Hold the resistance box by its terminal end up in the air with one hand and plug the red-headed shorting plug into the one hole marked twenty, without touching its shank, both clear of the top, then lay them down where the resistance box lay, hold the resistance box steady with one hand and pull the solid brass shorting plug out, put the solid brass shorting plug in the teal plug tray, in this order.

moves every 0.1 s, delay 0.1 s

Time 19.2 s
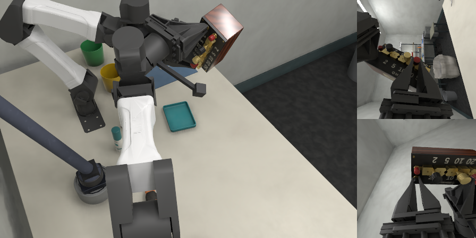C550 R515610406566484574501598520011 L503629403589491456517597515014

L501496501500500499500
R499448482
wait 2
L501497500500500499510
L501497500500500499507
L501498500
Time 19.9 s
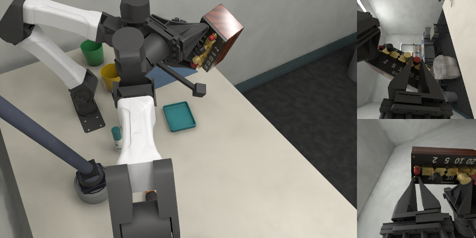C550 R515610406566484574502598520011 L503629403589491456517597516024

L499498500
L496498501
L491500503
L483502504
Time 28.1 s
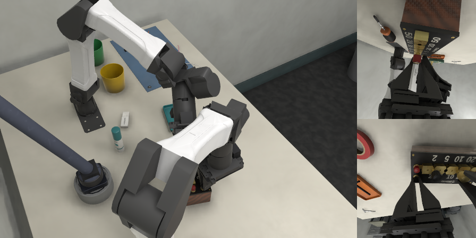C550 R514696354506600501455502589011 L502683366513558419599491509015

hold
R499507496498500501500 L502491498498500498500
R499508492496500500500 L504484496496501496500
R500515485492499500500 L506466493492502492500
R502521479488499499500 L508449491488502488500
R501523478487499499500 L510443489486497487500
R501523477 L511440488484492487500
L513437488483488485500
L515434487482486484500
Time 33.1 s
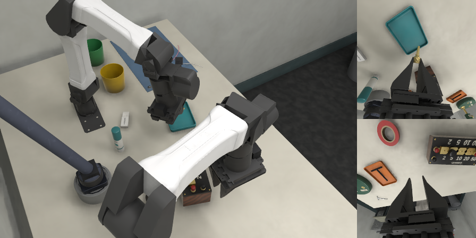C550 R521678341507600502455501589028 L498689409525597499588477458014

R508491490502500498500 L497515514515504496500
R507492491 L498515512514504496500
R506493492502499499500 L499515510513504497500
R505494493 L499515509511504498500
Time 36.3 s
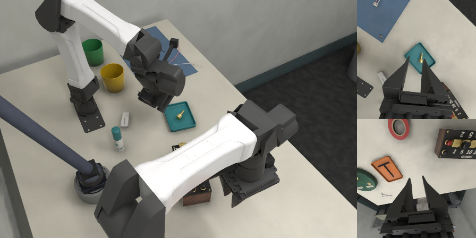C550 R526675334509600504455501589028 L494680428531590530582491443033

L500490504
hold
hold
hold
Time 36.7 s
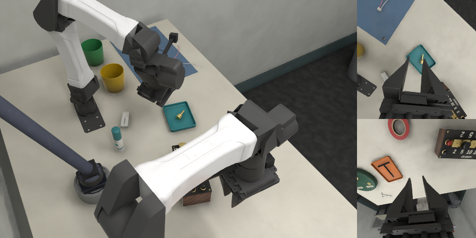C550 R526675334509600504455501589028 L493679429531590530582491443033

hold
hold
hold
hold
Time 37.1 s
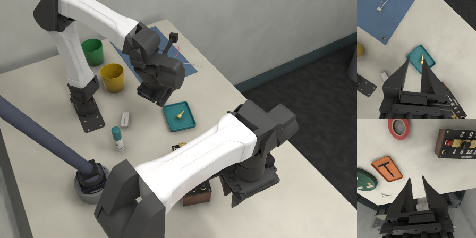C550 R526675334509600504455501589028 L493679429531590530582491443033

hold
hold
hold
hold
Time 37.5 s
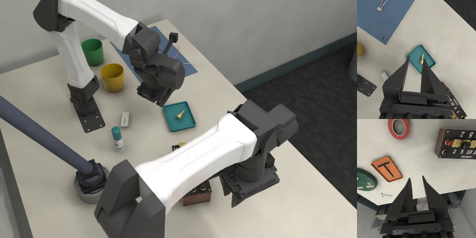C550 R526675334509600504455501589028 L493679429531590530582491443033

done
